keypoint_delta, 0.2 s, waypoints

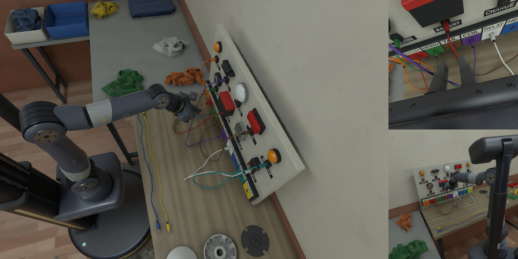R 53 725 517, 68 71 20, 28 1 -96, 23. Base. Camera 925, 4 86 52, 100 -4 0

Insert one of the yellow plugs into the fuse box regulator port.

R449496492506501489500500487 B500500500
